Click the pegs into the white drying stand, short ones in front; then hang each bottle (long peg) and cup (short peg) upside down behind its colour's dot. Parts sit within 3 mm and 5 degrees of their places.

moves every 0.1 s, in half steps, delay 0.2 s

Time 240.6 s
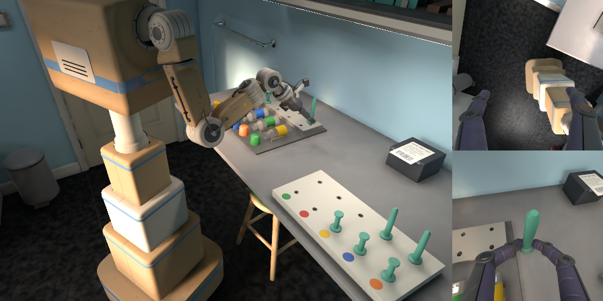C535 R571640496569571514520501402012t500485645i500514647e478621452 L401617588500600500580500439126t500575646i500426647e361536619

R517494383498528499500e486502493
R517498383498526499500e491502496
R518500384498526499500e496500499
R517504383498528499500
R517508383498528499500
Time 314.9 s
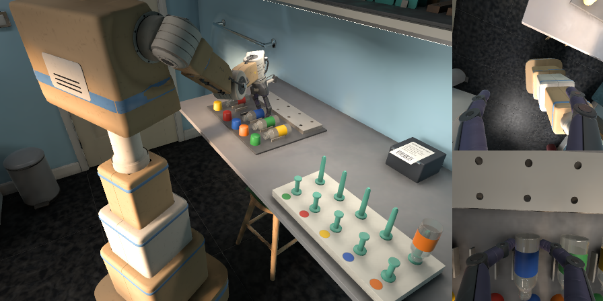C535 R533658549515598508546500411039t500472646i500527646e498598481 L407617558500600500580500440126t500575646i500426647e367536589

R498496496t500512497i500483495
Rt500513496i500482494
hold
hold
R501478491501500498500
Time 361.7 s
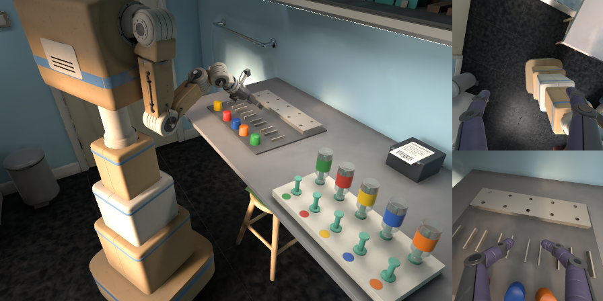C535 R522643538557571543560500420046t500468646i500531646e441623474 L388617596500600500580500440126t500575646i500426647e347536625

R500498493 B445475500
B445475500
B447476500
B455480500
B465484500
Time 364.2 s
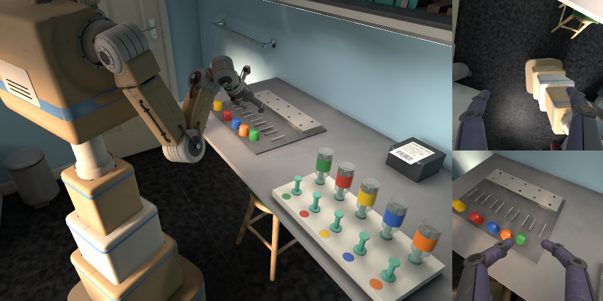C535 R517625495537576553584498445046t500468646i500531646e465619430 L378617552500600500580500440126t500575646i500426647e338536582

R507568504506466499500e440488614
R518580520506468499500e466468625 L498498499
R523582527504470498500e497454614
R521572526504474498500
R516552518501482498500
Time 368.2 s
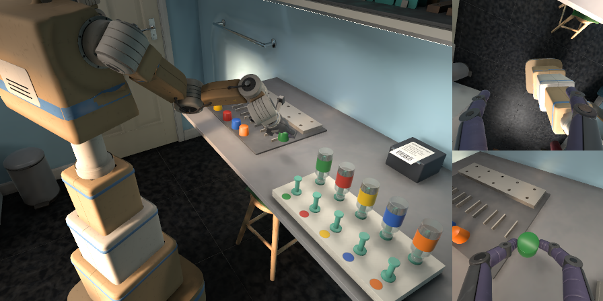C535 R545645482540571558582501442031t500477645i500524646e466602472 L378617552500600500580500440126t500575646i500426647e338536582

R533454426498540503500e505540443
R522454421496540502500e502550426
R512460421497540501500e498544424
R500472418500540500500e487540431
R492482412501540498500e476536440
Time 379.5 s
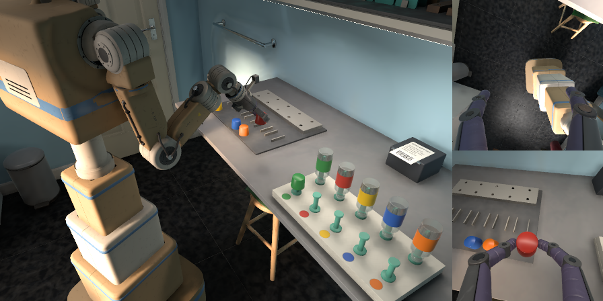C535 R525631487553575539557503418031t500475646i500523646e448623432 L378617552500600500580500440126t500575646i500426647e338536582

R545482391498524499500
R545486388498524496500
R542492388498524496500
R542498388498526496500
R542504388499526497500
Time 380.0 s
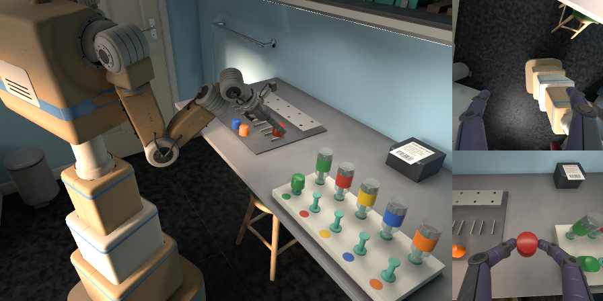C535 R536626460560575528540502408031t500475646i500523646e448623436 L378617552500600500580500440126t500575646i500426647e338536582

R540512387499528497500
R538518390498528496500
R538524390498528496500
R534528393498528496500
R532532396498526496500
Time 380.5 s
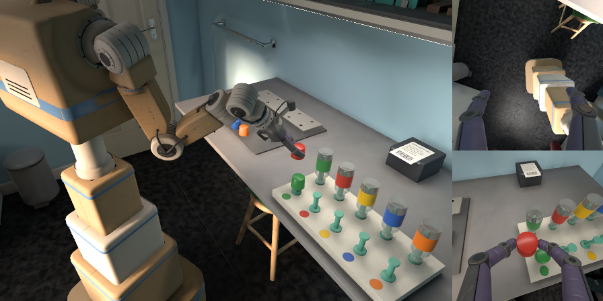C535 R546628435567573515521501402031t500475646i500523646e453621441 L378617552500600500580500440126t500575646i500426647e338536582

R529532404498526496500
R522526425499520497500
R514518447498514499500
R506508470498508499500
hold
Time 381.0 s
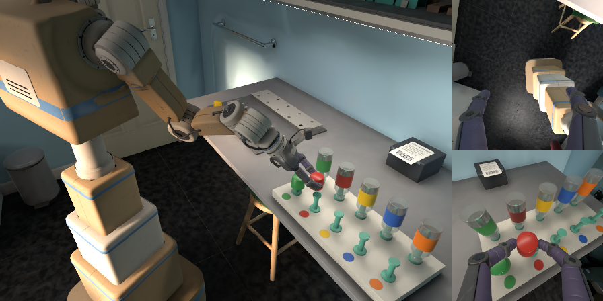C535 R554636410571571500499501400031t500475646i500523646e466614453 L378617552500600500580500440126t500575646i500426647e338536582

hold
hold
hold
hold
hold
hold
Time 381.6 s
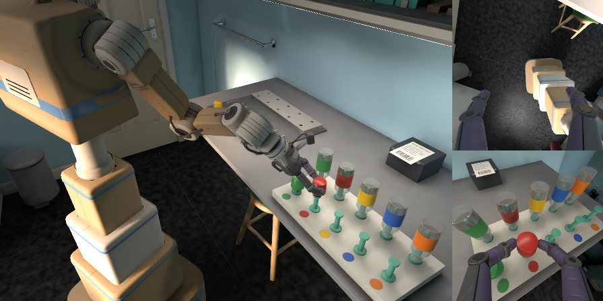C535 R555637407571571498496500400031t500475646i500523646e468613453 L378617552500600500580500440126t500575646i500426647e338536582

R497510498
R497522498
R497532498
R496536499
R496534499
R498526499
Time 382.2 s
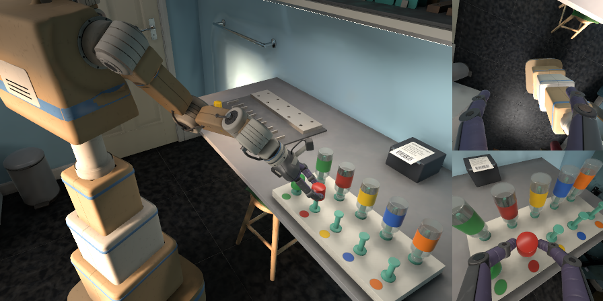C535 R554641407571571498497500400031t500475646i500523646e470610458 L378617552500600500580500440126t500575646i500426647e338536582

R497516498
R497506498t500507498i500490497
Rt500502499i500497499
Rt500499500i500501500
Rt500497500i500503500
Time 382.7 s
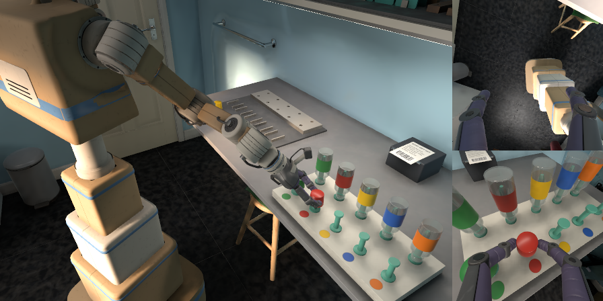C535 R554647407571571498497500400031t500475646i500523646e472606462 L378617552500600500580500440126t500575646i500426647e338536582

Rt500495500i500505500
Rt500493500i500508500
R498496499t500496500i500506500
Rt500499500
hold
R496494499
R484482499
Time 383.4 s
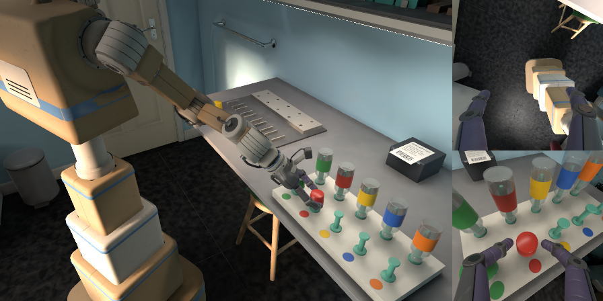C535 R554647407571571498496500400047t500467646i500531647e472606462 L378617552500600500580500440126t500575646i500426647e338536582

R471468504
R458458527499492502500
R452454552498484503500
R454460578497476505500
R462470595498470506500
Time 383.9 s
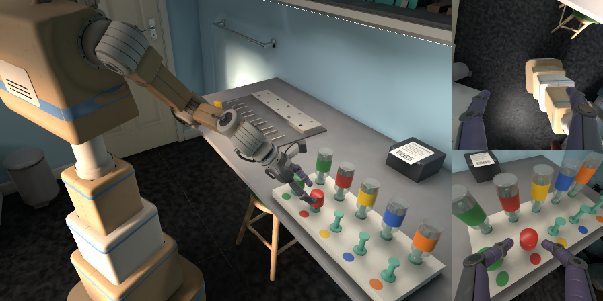C535 R550642409570571498498500400047t500468646i500532647e467609462 L378617552500600500580500440126t500575646i500426647e338536582

R468478604498468506500e433530457
R472480609498466506500e449520461
R472482609499466504500e466514465
R471484611499466504500e477510470
R467486608499468504500e484506477
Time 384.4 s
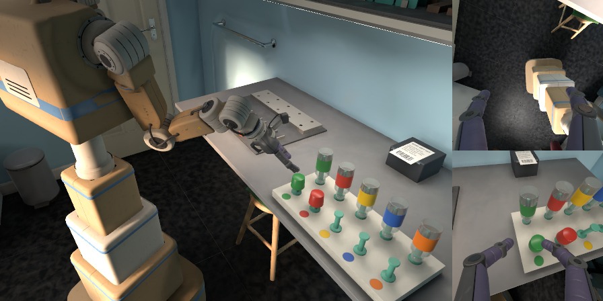C535 R540635433565575512522497402047t500468646i500532647e446620449 L378617552500600500580500440126t500575646i500426647e338536582

R466488607498468503500e490504483
R463492608501470503500
R460494606501472503500
R455498605501472503500
R452500603502474501500
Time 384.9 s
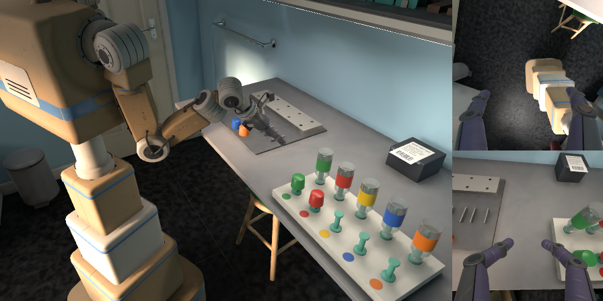C535 R532633461557578527547497412047t500468646i500532647e441623441 L378617552500600500580500440126t500575646i500426647e338536582

R448504602502476501500
R444506600502476501500
R445510598504478501500
R444512600506480499500
R444514600506482499500
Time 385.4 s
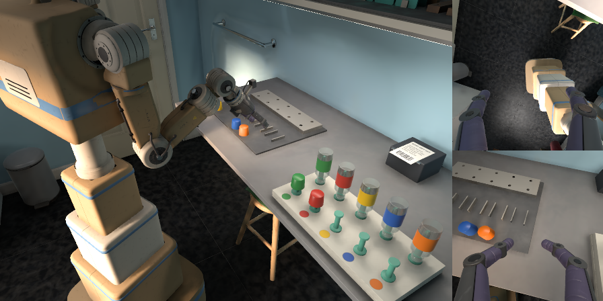C535 R520634488548579538565497424047t500468646i500532647e443624434 L378617552500600500580500440126t500575646i500426647e338536582

R445514598504482498500
R444516600506482499500
R444518600506484499500
R445518598506484499500
R446520597504486498500
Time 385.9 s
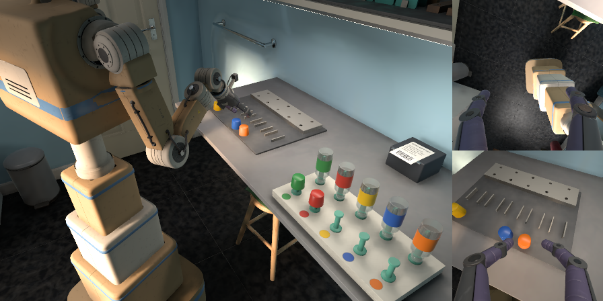C535 R506639514543577547576498435047t500468646i500532647e455622430 L378617552500600500580500440126t500575646i500426647e338536582

R447520599506486499500
R448520598507486497500
R448520598507488497500e503484567
R448522598507488497500e498480574
R453520594507488497500
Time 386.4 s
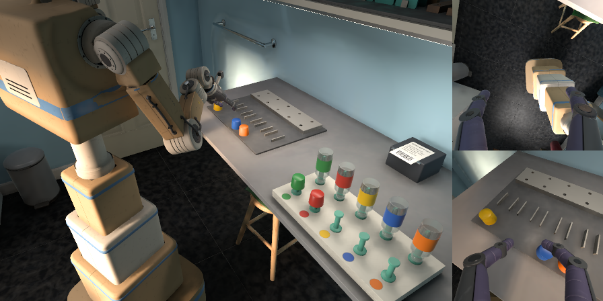C535 R493645539538575555583500444047t500468646i500532647e464618442 L378617552500600500580500440126t500575646i500426647e338536582

R455518588507488497500
R465514566504492498500
R477508545503494499500
R489502524503496499500
hold
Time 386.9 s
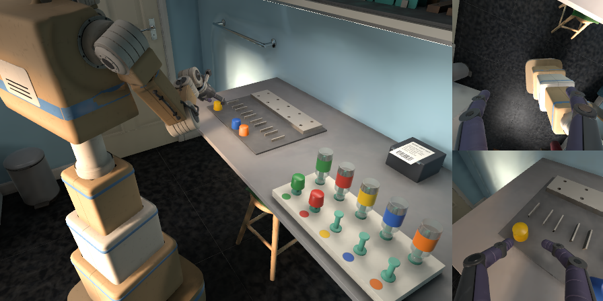C535 R481650563534571561587500451047t500468646i500532647e461613459 L378617552500600500580500440126t500575646i500426647e338536582

hold
hold
hold
hold
R502498497
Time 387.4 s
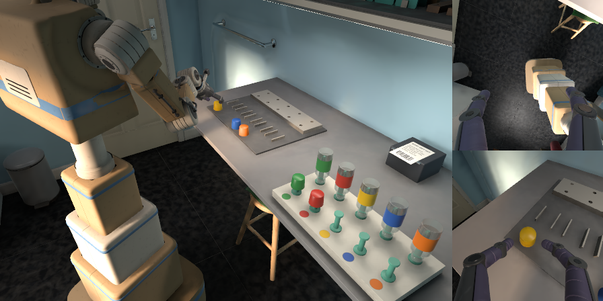C535 R480651566533571562588500453047t500468646i500532647e460612461 L378617552500600500580500440126t500575646i500426647e338536582

R503498495
hold
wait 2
R504512508
R511526520
R514532526
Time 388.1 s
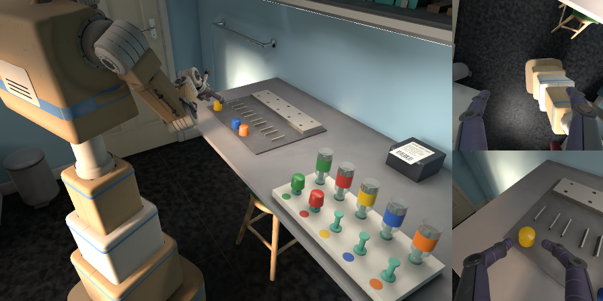C535 R480651566533571562588500453047t500468646i500532647e460612461 L378617552500600500580500440126t500575646i500426647e338536582

R510528524t500504500i500495500
R505518513
R503504502t500504500i500495500
Rt500504500i500495500
Rt500504500i500495500
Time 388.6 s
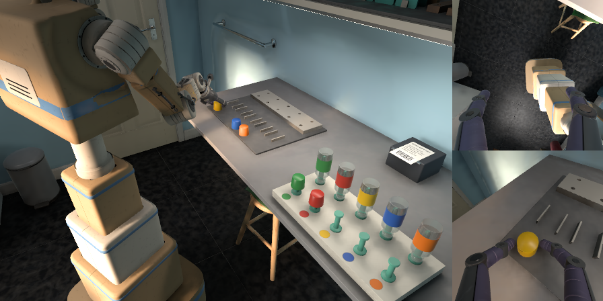C535 R483659572533571562588500453040t500471646i500528647e458609467 L378617552500600500580500440126t500575646i500426647e338536582

Rt500504500i500495500
Rt500501500i500498499
R501494496t500504499i500493498
R505480489t500507498i500487496
R511464476500502500500t500509497i500486495
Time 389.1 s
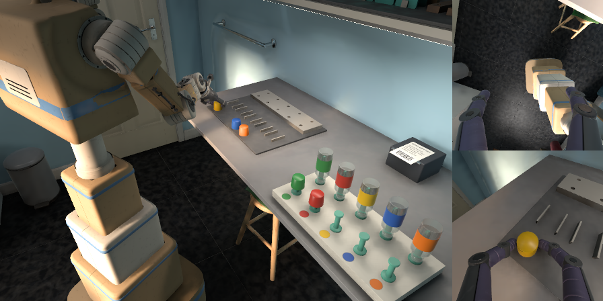C535 R483659572533571562588500453034t500474646i500525647e458609467 L378617552500600500580500440126t500575646i500426647e338536582

R521454451499508502500t500510497i500486496e525514464
R532450428499512502500
R541454412499514502500
R545460402498514503500
R547466399498516503500
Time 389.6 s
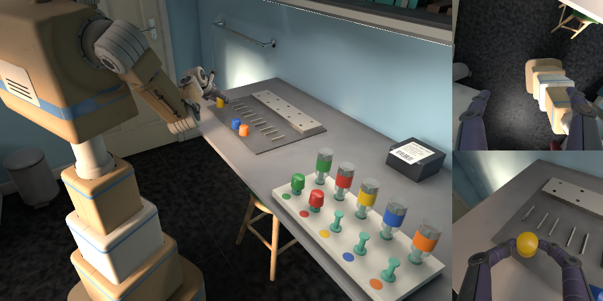C535 R487650563536571561586501449032t500475646i500523646e462613459 L378617552500600500580500440126t500575646i500426647e338536582

R547470399499516502500
R547474399499516502500
R549476396498516503500
R548476397498516503500
R549476396496518502500
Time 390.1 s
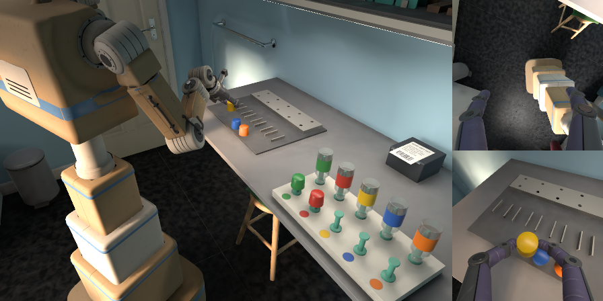C535 R500641535542573554578503437032t500475645i500523646e466618440 L378617552500600500580500440126t500575646i500426647e338536582

R549474396497520501500
R550476398497520501500
R550474398499520502500
R549474400498520503500e449512497
R548474397497522501500e458508505
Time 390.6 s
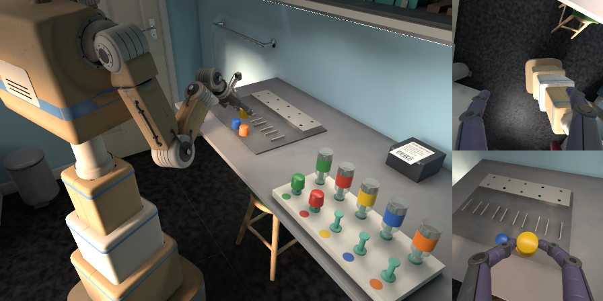C535 R512636509548575546567503426031t500475645i500523646e459621427 L378617552500600500580500440126t500575646i500426647e338536582

R550474398497522501500e474504506
R552474395497524501500e490502508
R551474399497524501500e505498506
R551474399497526501500e518498498
R551472397497526501500e527496496
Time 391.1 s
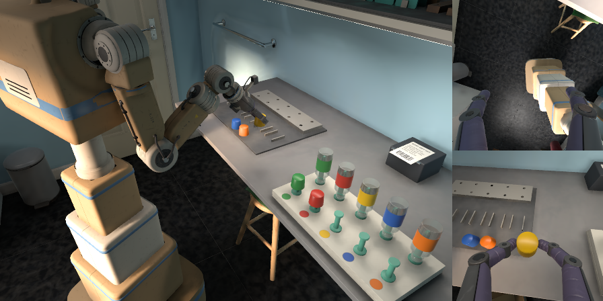C535 R523630485553576537554503416031t500475645i500523646e447624429 L378617552500600500580500440126t500575646i500426647e338536582

R551476397497526501500e529496493
R551480397498526499500e530496491
R550486394498526499500
R549492396498526499500
R546500396498524499500
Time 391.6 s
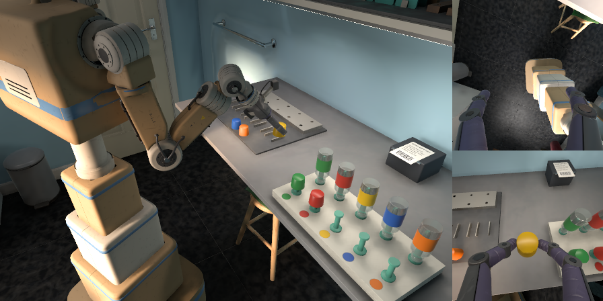C535 R537624456560576523533503406031t500475645i500523646e451623431 L378617552500600500580500440126t500575646i500426647e338536582

R546504396498524496500
R545510395498524496500
R545514395498522496500
R543522394498522496500
R543528394497520493500
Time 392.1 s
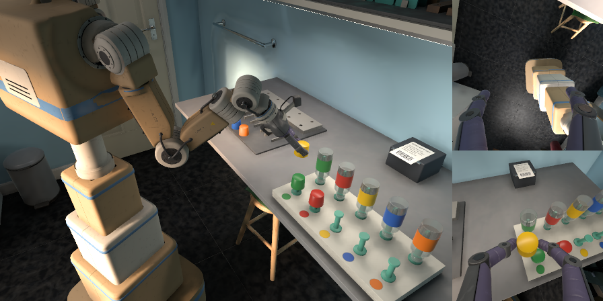C535 R548625430565575510513502401031t500475645i500523646e457622432 L378617552500600500580500440126t500575646i500426647e338536582

R541532393497520493500
R539532396499520494500
R536532401498520496500
R533530409498518496500
R524524429498514496500
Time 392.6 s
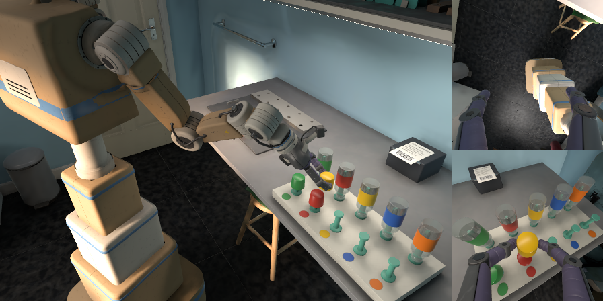C535 R559632403569572499497501400031t500475645i500523646e470615443 L378617552500600500580500440126t500575646i500426647e338536582

R517516451498510496500
R508508474498506499500
hold
hold
hold
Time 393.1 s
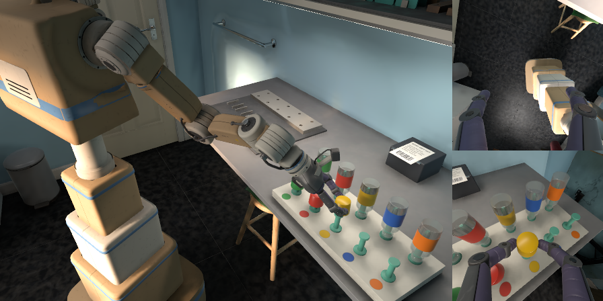C535 R564637389570571492488500401031t500475645i500523646e479610443 L378617552500600500580500440126t500575646i500426647e338536582

hold
R497496501
R494496501
R493496503
hold
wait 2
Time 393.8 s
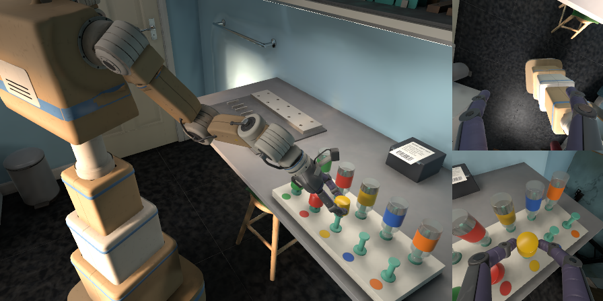C535 R564637390570571491488500401031t500475645i500523646e479610443 L378617552500600500580500440126t500575646i500426647e338536582

R497508498
R497520498501500498500
R498532499
R497536501
R496532499
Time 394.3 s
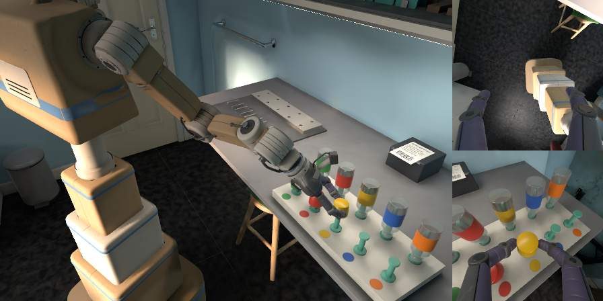C535 R564639390570571492488500401031t500475645i500523646e479610444 L378617552500600500580500440126t500575646i500426647e338536582

R496524499
R497514498
R497506498t500507498i500490497
Rt500502499i500496499
Rt500499500i500501500
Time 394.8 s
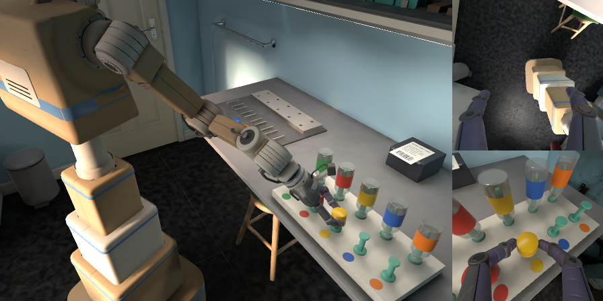C535 R564647390571570492488501401031t500475645i500523646e480608447 L378617552500600500580500440126t500575646i500426647e338536582

Rt500497500i500503500
R497496501t500495500i500505500
Rt500493500i500507500
Rt500496500
R496494499i500503500
R483482500
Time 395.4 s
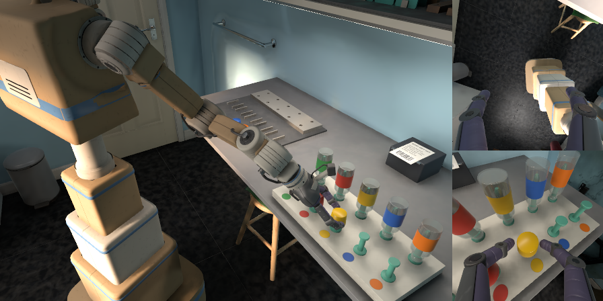C535 R564647390571570492488501401045t500468646i500530647e480608447 L378617552500600500580500440126t500575646i500426647e338536582

R471468507
R463454530501496503500
R463448557500490507500
R471450582500486510500
R477454598500484510500
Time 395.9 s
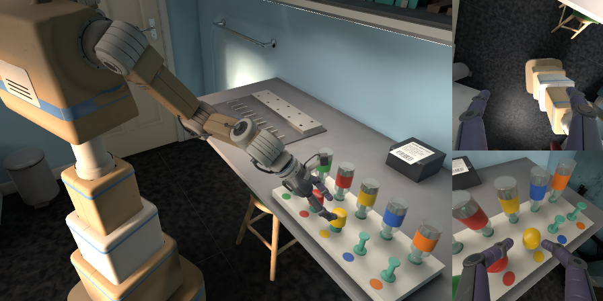C535 R559641394570571493489500401047t500468646i500531647e477610449 L378617552500600500580500440126t500575646i500426647e338536582

R480460605502482511500
R481464606502482511500e472520423
R479470606502482511500e489508434
R477474608502484508500e503500446
R474478610502486508500e513494456
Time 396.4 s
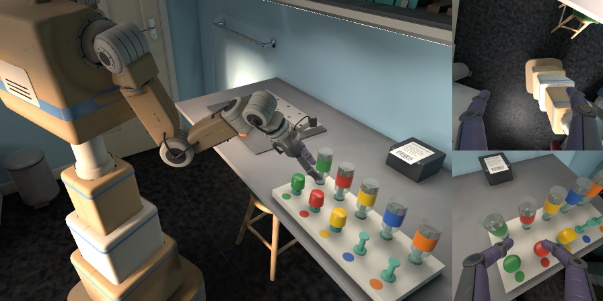C535 R553631419563578502503500400047t500468646i500531647e462620431 L378617552500600500580500440126t500575646i500426647e338536582

R472482609503488507500
R469488610503490507500
R467492608502494504500
R465498609501494503500
R465502609501496503500
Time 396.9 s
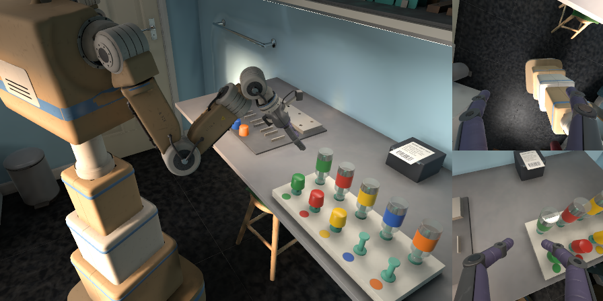C535 R547627448557582508513501401047t500468646i500531647e465619419 L378617552500600500580500440126t500575646i500426647e338536582

R464506606
R460508606
R455512605
R451514600
R447518599502500497500
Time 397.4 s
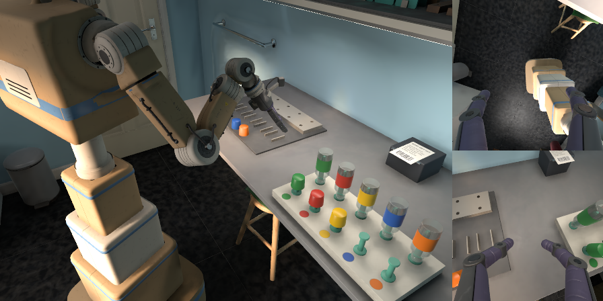C535 R538629475556582508514500401047t500468646i500531647e476613417 L378617552500600500580500440126t500575646i500426647e338536582

R442522596
R439524589503502495500
R435528589503502495500
R431532584503504492500
R426534578501504491500
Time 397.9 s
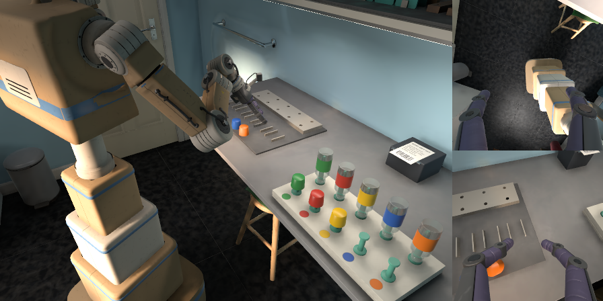C535 R525636500559580508513500401047t500468646i500531647e485608429 L378617552500600500580500440126t500575646i500426647e338536582

R422536573502504489500e498476588
R421538570502504489500e485478594
R426538566502504489500e465486595
R428536563501504491500e447494592
R443526548500504493500e447496571
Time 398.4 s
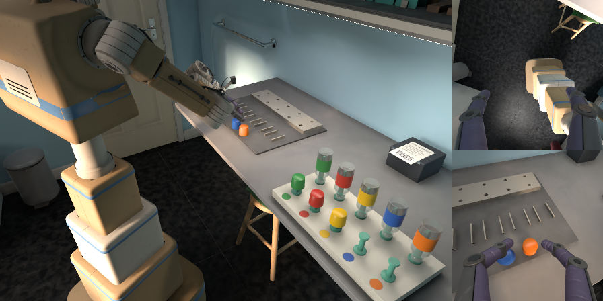C535 R506646520567574506508500400047t500468646i500531647e486602450 L378617552500600500580500440126t500575646i500426647e338536582

R463514530501502496500e457500546
R479506513501500498500
hold
R499498497
hold
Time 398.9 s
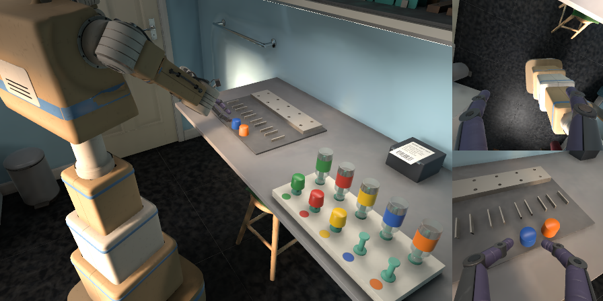C535 R496651530571571504506500400047t500468646i500531647e476601466 L378617552500600500580500440126t500575646i500426647e338536582

R502500497
R512512496
R524526497
R528532497
R528530497t500504500i500495500e478514500
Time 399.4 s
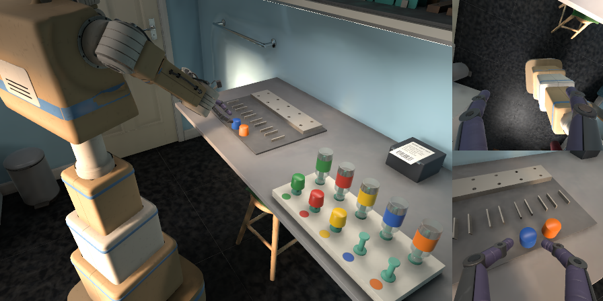C535 R498653530571571504506500400047t500468646i500531647e476601466 L378617552500600500580500440126t500575646i500426647e338536582

R519518496e481510504
Rt500504500i500495500
R499498497t500504500i500495500
Rt500504500i500495500
Rt500504500i500495500
